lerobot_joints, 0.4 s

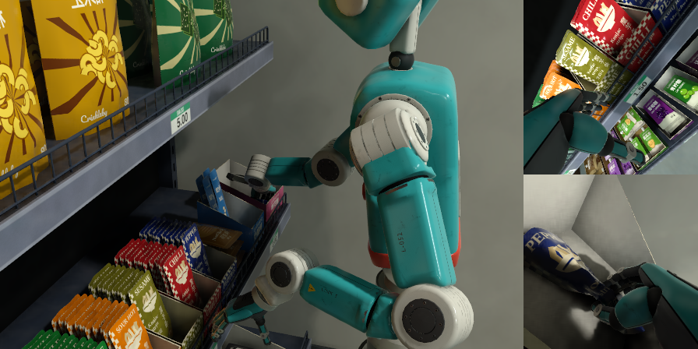R joints 36 14 11 47 -34 -61 97, 392 -355 13, 24 -6 -97, -8 -100 4, 19, tips 10 16 81, 14 44 82, 3 47 82, -8 42 80, -18 42 72. L joints -25 33 -2 132 10 -60 27, 245 191 67, 0 0 -100, -100 0 0, 63, tips 10 8 81, 14 -69 82, 3 -70 83, -8 -70 80, -19 -69 68. Torso joints 256. Camera 16 866 657, 26 -88 -40, -96 -28 0
{"right_j1.pos": 35.7, "right_j2.pos": 13.6, "right_j3.pos": 10.8, "right_j4.pos": 47.4, "right_j5.pos": -33.9, "right_j6.pos": -61.2, "right_j7.pos": 96.8, "right_grip.pos": 30, "right_thumb_x.pos": 10.1, "right_thumb_y.pos": 16.3, "right_thumb_z.pos": 81.0, "right_index_x.pos": 13.8, "right_index_y.pos": 44.1, "right_index_z.pos": 82.0, "right_middle_x.pos": 2.8, "right_middle_y.pos": 46.6, "right_middle_z.pos": 82.3, "right_ring_x.pos": -8.2, "right_ring_y.pos": 41.6, "right_ring_z.pos": 80.3, "right_little_x.pos": -18.1, "right_little_y.pos": 42.3, "right_little_z.pos": 72.2, "left_j1.pos": -24.8, "left_j2.pos": 32.9, "left_j3.pos": -2.0, "left_j4.pos": 132.0, "left_j5.pos": 10.3, "left_j6.pos": -59.6, "left_j7.pos": 26.5, "left_grip.pos": 100, "left_thumb_x.pos": 9.9, "left_thumb_y.pos": 7.6, "left_thumb_z.pos": 81.3, "left_index_x.pos": 13.9, "left_index_y.pos": -69.4, "left_index_z.pos": 82.1, "left_middle_x.pos": 2.7, "left_middle_y.pos": -69.8, "left_middle_z.pos": 82.7, "left_ring_x.pos": -8.3, "left_ring_y.pos": -70.2, "left_ring_z.pos": 80.2, "left_little_x.pos": -18.6, "left_little_y.pos": -68.6, "left_little_z.pos": 67.6, "t1.pos": 255.7}

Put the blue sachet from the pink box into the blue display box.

{"right_j1.pos": 35.4, "right_j2.pos": 13.5, "right_j3.pos": 10.8, "right_j4.pos": 48.2, "right_j5.pos": -33.8, "right_j6.pos": -61.6, "right_j7.pos": 96.6, "right_grip.pos": 22, "right_thumb_x.pos": 10.1, "right_thumb_y.pos": 19.4, "right_thumb_z.pos": 81.2, "right_index_x.pos": 13.8, "right_index_y.pos": 42.1, "right_index_z.pos": 82.0, "right_middle_x.pos": 2.7, "right_middle_y.pos": 45.5, "right_middle_z.pos": 82.3, "right_ring_x.pos": -8.2, "right_ring_y.pos": 40.0, "right_ring_z.pos": 80.2, "right_little_x.pos": -18.1, "right_little_y.pos": 42.1, "right_little_z.pos": 72.2, "left_j1.pos": -24.8, "left_j2.pos": 32.9, "left_j3.pos": -2.0, "left_j4.pos": 132.0, "left_j5.pos": 10.3, "left_j6.pos": -59.6, "left_j7.pos": 26.5, "left_grip.pos": 100, "left_thumb_x.pos": 9.9, "left_thumb_y.pos": 7.6, "left_thumb_z.pos": 81.3, "left_index_x.pos": 13.9, "left_index_y.pos": -69.4, "left_index_z.pos": 82.1, "left_middle_x.pos": 2.7, "left_middle_y.pos": -69.8, "left_middle_z.pos": 82.7, "left_ring_x.pos": -8.3, "left_ring_y.pos": -70.2, "left_ring_z.pos": 80.2, "left_little_x.pos": -18.6, "left_little_y.pos": -68.6, "left_little_z.pos": 67.6, "t1.pos": 255.7}
